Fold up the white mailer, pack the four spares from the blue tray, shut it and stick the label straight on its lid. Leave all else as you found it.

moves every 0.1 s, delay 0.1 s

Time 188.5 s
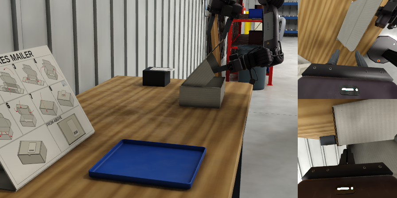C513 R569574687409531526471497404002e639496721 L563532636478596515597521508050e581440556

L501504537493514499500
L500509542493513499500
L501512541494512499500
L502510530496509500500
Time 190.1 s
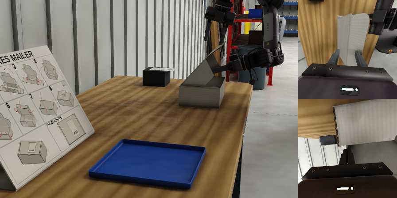C513 R570574687408530526471497404002e639496720 L565540659475596508593527474050e582441587

L508513497503500510500
L506514497502500510500
L504514498502500509500
L501515498502500507500
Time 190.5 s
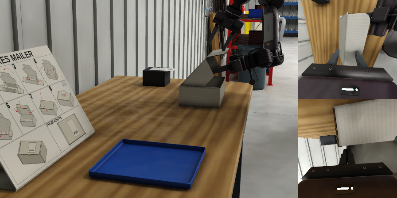C513 R569574687408530527471497404002e639496720 L569545658459590512587543476050e583442589

L499515498501500505500
L497515499
L495515500
L494514500500500499500
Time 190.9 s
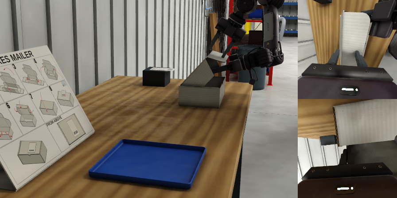C513 R569574687409531526471497404002e639496720 L568551658452587514584550477050e583446593

L493512500499500498500
L491511500498500493500
L490511501497500487500e498506498
L490510501496500485500e498508498
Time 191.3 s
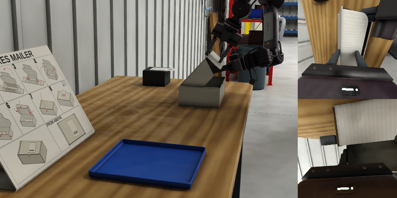C513 R569574687409531527471497404002e639496720 L565556659457590512586544476051e582449592

L491508501496500485500e499509502
L494507500497500486500e499509502
L496506500497500488500
L497505499497500489497
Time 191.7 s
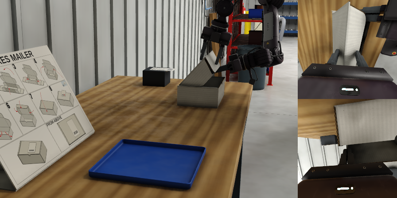C513 R569574688409531527470497404003e639496720 L562559660476597507593525474052e581452592

L497506499497500489500
hold
hold
L501503498500500498500
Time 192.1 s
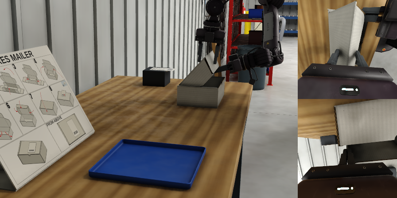C513 R569574688409531527470497405003e639496720 L560560660492600502596509473051e582454595

L501503498
hold
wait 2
R502498498499499500514
hold
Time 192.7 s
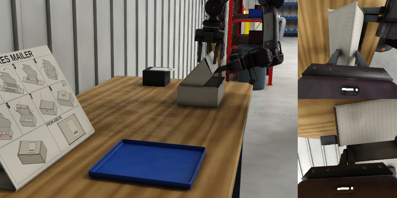C513 R569574688409531527470497405003e639496720 L560561660493600503596508473050e582455595

hold
hold
R501500499
hold
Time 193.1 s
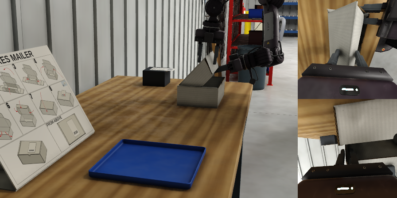C513 R570573687409531527471497404017e639496720 L560561660493600503596508473050e582455595

R510499497501500500500e503505500
R528499493503498499500e516518504
R536497497500499498500e533521517
R533493509492503497500e541508528
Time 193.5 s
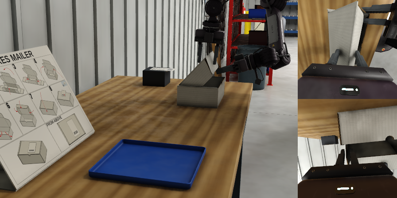C513 R577574685409532525473499404017e642499721 L560561660493600503596508473050e582455595

R526491516487505496500e540492533
R520490517485505495500e538483532
R514491512484506496500e534483527 L503505497501499504500
R507493507484506497500e530489518 L506510496502499510500
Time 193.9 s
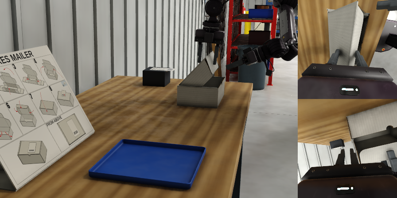C513 R588570693413543525465482408017e660498734 L560561660492600503596509473050e582455595

R503496503485506497500e528492514 L508513496504500513500
R502497503485507497500e527493511 L508514496504500515500
R501496503484507498500 L508515496504500515500
R501496502484506498500 L508515496504500515500
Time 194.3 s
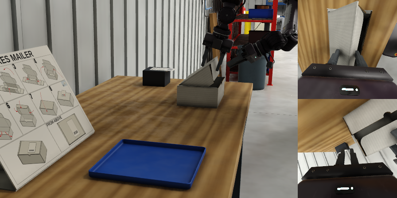C513 R589568695418552522454462419017e672494741 L564567659471595508592530474050e581456593

R500496502484506497500 L507515496504500515500
R500496502484507497500 L506515497504500515500e502520508
R500496502484507498500 L504512497503500511500e501521503
R499495502485506498500 L502505498502500505500
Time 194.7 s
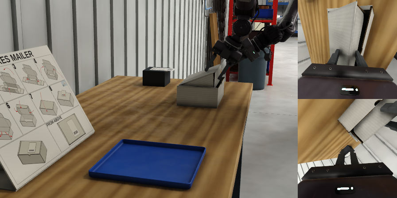C513 R589567696422560517445446436017e680489744 L566573659450586514582552477051e582461596

R499495502485506497500 L501501498
R500496502484507497500
R500496502484507497500
R500496502484507497500
